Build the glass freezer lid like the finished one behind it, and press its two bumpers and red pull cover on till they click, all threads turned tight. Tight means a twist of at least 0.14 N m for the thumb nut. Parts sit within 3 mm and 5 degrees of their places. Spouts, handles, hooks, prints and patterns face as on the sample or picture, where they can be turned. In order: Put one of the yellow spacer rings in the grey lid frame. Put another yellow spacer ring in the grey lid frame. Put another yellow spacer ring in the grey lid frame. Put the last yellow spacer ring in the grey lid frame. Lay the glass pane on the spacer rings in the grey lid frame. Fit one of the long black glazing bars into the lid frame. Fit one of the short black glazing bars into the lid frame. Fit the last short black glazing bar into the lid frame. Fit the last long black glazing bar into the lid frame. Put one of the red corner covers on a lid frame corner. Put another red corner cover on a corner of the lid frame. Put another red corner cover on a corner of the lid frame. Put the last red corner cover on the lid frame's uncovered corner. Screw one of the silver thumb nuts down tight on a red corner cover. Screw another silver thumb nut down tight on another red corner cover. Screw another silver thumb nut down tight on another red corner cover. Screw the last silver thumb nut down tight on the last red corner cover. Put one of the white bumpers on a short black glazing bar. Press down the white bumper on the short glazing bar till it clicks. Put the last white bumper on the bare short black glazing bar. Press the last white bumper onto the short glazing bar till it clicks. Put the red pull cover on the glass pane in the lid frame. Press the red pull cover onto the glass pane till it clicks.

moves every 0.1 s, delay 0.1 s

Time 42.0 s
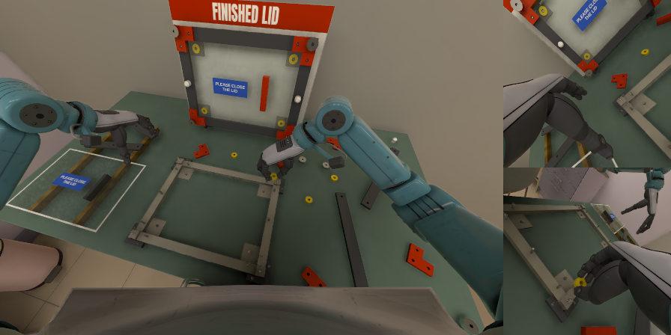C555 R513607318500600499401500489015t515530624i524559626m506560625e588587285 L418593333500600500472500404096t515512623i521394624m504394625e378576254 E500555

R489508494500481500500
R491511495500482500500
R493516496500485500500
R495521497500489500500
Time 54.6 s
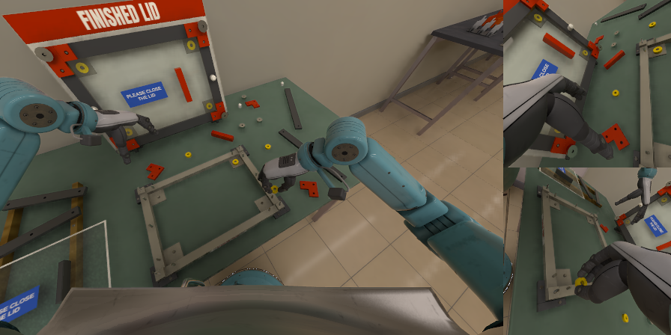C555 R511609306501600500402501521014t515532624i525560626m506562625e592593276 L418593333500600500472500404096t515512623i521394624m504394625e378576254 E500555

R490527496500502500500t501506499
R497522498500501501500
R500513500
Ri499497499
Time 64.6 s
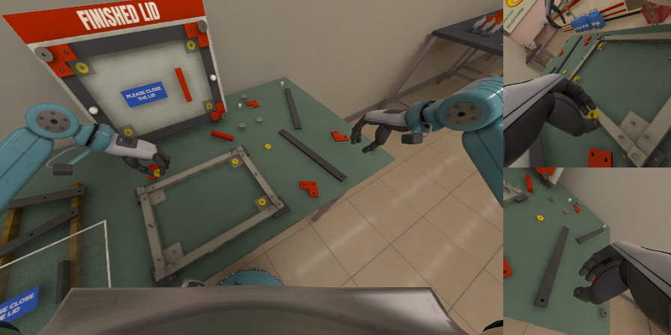C555 R578593337500600500467500594022t515528625i524565626m506565625e622575259 L427606316500600501402500480015t515469624i524439625m506438625e375573250 E500555

L493516479499519500500i500501500
L495522485499517500500
L497524491500514500500
L499524496500508501500
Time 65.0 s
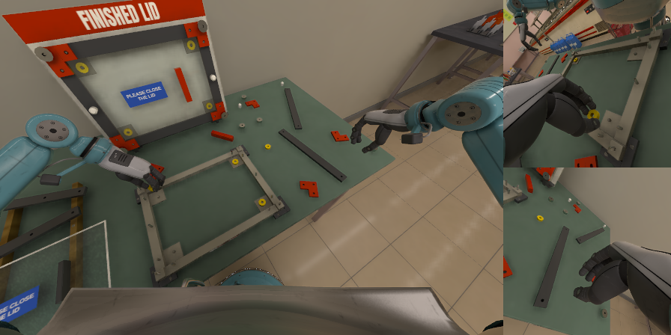C555 R578593337500600500467500594022t515528625i524565626m506565625e622575259 L425612309500600500400500504016t515469624i524439626m506438625e375574248 E500555

L500520499
L500511500
hold
Li499502499
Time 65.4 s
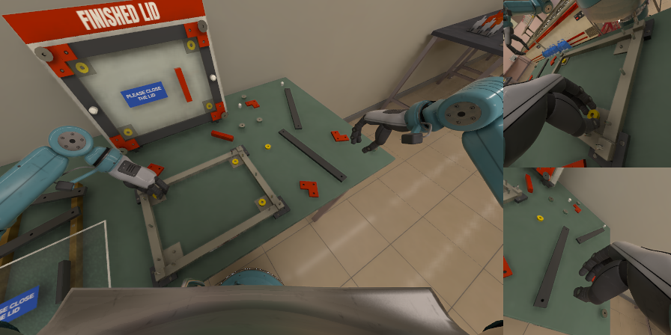C555 R578593337500600500467500594022t515528625i524565626m506565625e622575259 L424620308500600500401500512016t515469624i524439626m506438625e377577248 E500555

hold
Lt500495499i499503499m500503499
hold
L500501499
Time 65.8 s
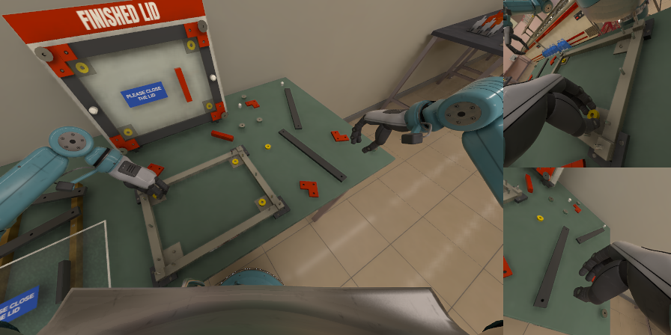C555 R578593337500600500467500594022t515528625i524565626m506565625e622575259 L424620308500600500401500511016t515469624i524439625m506438625e377577248 E500555

L500503499
L500504499
L500506500
L500506500
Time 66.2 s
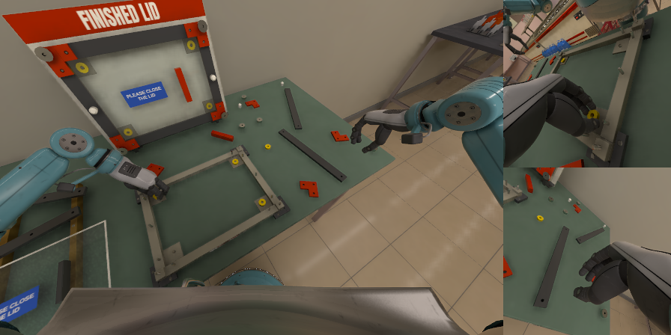C555 R578593337500600500467500594022t515528625i524565626m506565625e622575259 L424621307500600500401500511015t515469624i523439625m506439625e377577248 E500555

L500506500
L500504500
L500500500
Lt501494499i500502500
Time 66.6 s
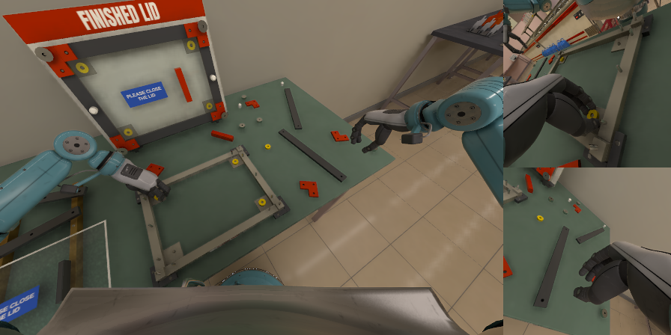C555 R578593338500600500467500594022t515528625i524565626m506565625e622575260 L424623308500600501401500511015t515469624i523439625m506439625e377578248 E500555

hold
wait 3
Lt500496499
Lt500498500i500501500m500501500
Lt500501500i500499500m500499500
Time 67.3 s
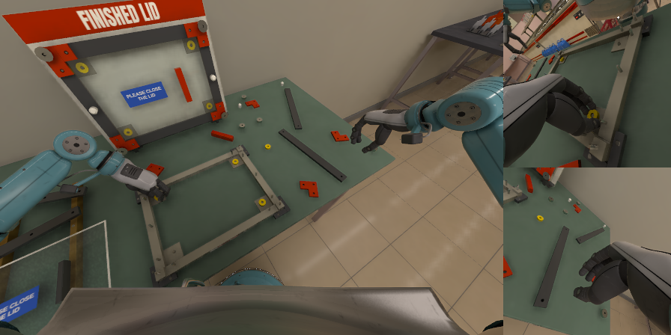C555 R578593337500600500467500594022t515528625i524565626m506565625e622575259 L424623307500600500401500511016t515470625i524439626m506438625e377578248 E500555

Lt500501500
Lt500502500i500498500m500498500
Lt500502500i500497500m500497500
Lt500503500i500496500m500497500
Li500496500m500499500
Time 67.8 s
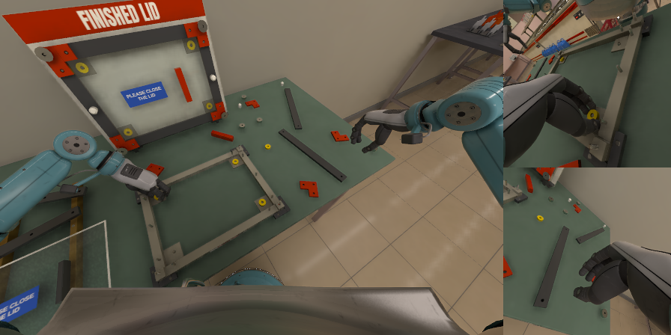C555 R578593337500600500467500594022t515528625i524565626m506565625e622575259 L424623307500600500401500511020t515472625i524437626m506435625e377578247 E500555

Lt501503500i500497500
Li500498500
L500499500
L500489500
L501477501t500503500i500497500m500498500
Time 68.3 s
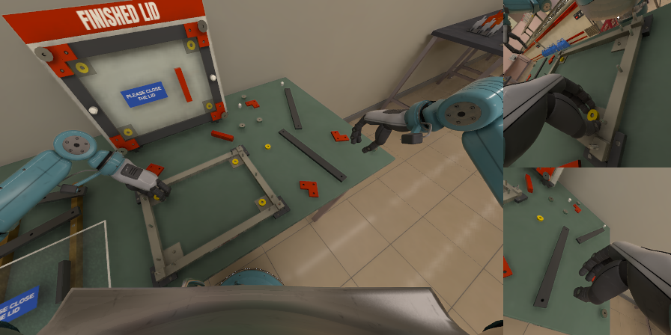C555 R578593337500600500467500594022t515528625i524565626m506565625e622575259 L424622307500600500401500511025t515474625i524434625m506435625e377577248 E500555

L507466505500497500500t500501500m500497500
L516462510500494500500
L528471517500492499500t500499500
L538484522499492499500i500501500m500499500
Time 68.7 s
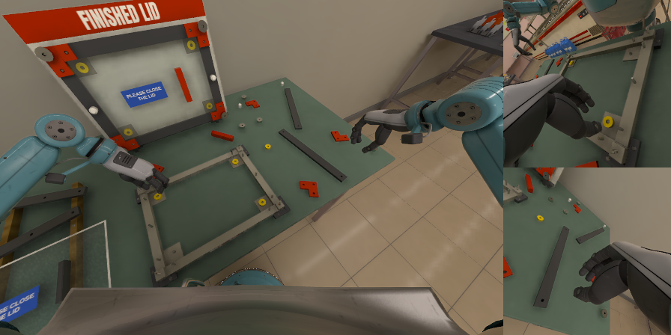C555 R578593337500600500467500594022t515528625i524565626m506565625e622575259 L429608310499600501400499506029t515476625i524431625m506432625e378576254 E500555

L544494526499491499500
L545498527500491500500
L545500527501491500500
L544500526501491500500
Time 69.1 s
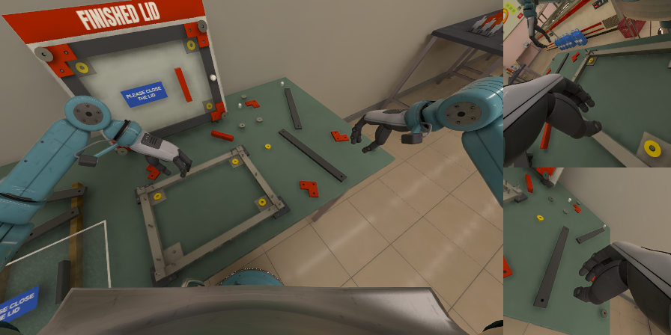C555 R578593337500600500467500594022t515528625i524565626m506565625e622575259 L447606321500600499400500493028t515475625i524432625m507432625e389581268 E500555

L544500526501491499500
L545500526501491499500
L545500527500491500500
L544499527500491500500
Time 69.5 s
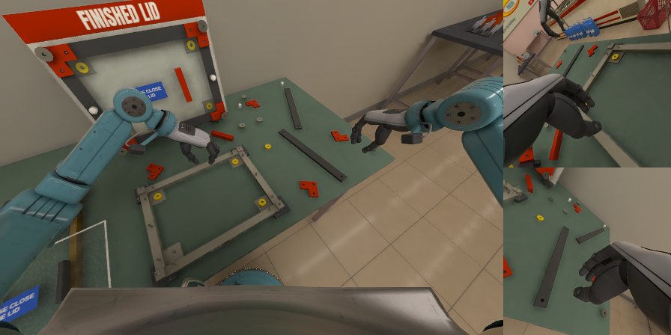C555 R578593337500600500467500594022t515528625i524565626m506565625e622575259 L465606333500600500402500480028t515475625i524432625m507432625e404583280 E500555

L544499527501491499500
L544500526501491499500
L544500526501491500500
L544500526501491500500
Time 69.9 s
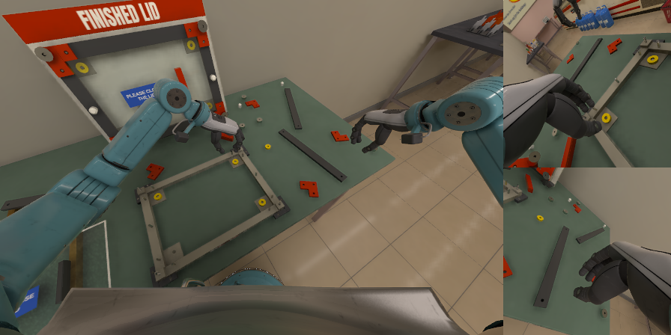C555 R578593337500600500467500594022t515528625i524565626m506565625e622575259 L484606345500600499405500467028t515475625i524432625m507432625e419581290 E500555

L544500527501491500500
L544501526501491500500
L543506525501491499500
L540512524501492499500
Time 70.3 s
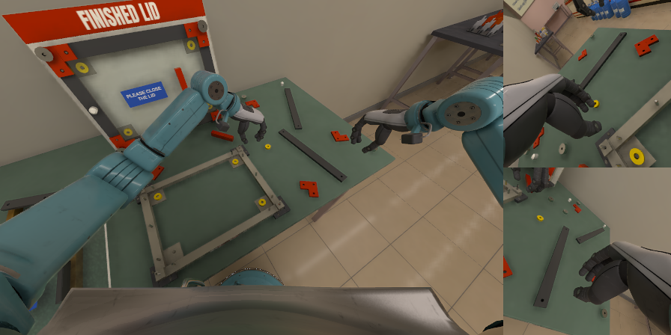C555 R578593337500600500467500594022t515528625i524565626m506565625e622575259 L502606356500600500411500455028t515475625i524432625m507432625e437576296 E500555

L529521518500494500500
L517528511e517495501
L507529505e504497501
L501523502e497500500
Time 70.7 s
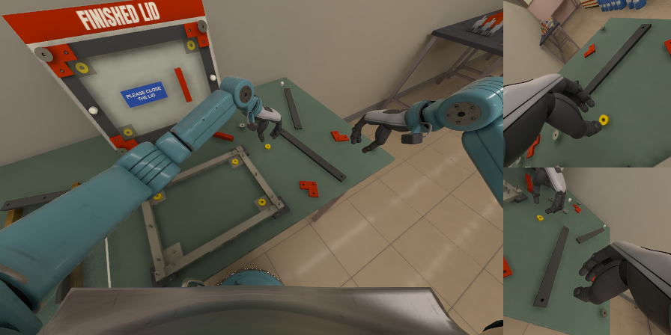C555 R578593337500600500467500594022t515528625i524565626m506565625e622575259 L513615363500600499414499449028t515475625i524432625m507431625e447573298 E500555

L499513501e496501499
Le498501499
hold
hold
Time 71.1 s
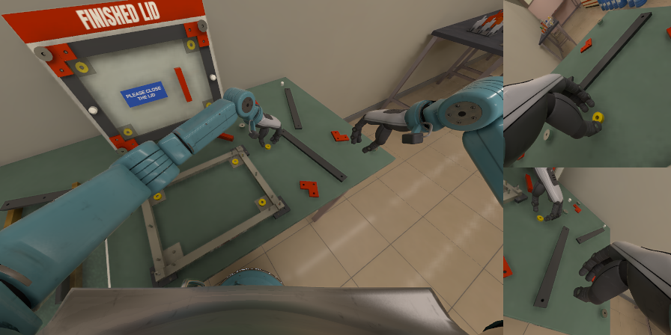C555 R578593337500600500467500594022t515528625i524565626m506565625e622575259 L513619363500600500414500449028t515475625i524432625m507431625e446573298 E500555

hold
L501503500
L501506500
L501509500
L500510500e500500499
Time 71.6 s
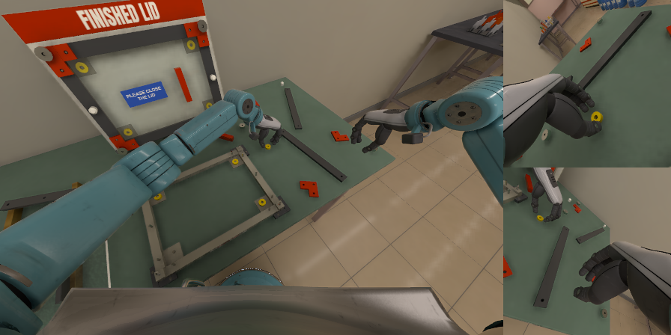C555 R578593337500600500467500594022t515528625i524565626m506565625e622575259 L514622363500600499414500449028t515475625i524432625m507431625e447574297 E500555

L500508500e498498501
L500504501t500496500i500503500m500502500e498497500
L500502500t500494500i500505500m500505500e499499500
L500502500i500505500
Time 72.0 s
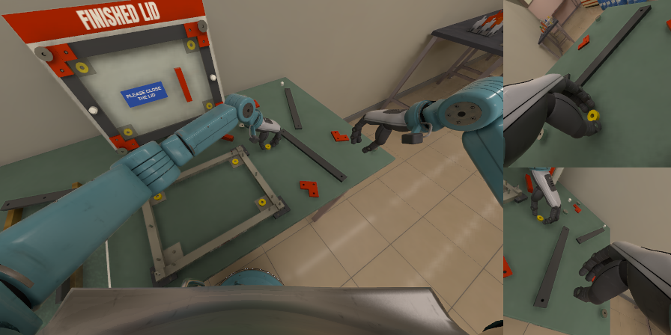C555 R578593337500600500467500594022t515528625i524565626m506565625e622575259 L514624363500600500414500449023t515472625i524434625m506434625e447573298 E500555

Lt500495500i500505500m500505500
Lt500494500i500505500m500505500
Lt500494499i500505500m500505500
Lt500497499i500502500m500501500
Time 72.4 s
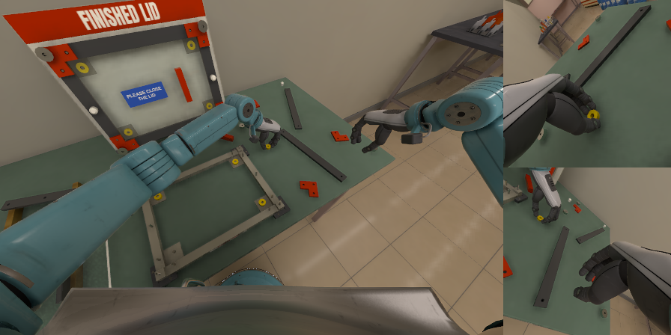C555 R578593338500600500467500594022t515528625i524565626m506565625e622575260 L514624363500600500414500449016t516470625i524440626m507439626e447573298 E500555

Lt500493498i499502499m500501499
Lt500491497i499503498m500502498
hold
L500495500t500491498m500504499
L500483500i499504499
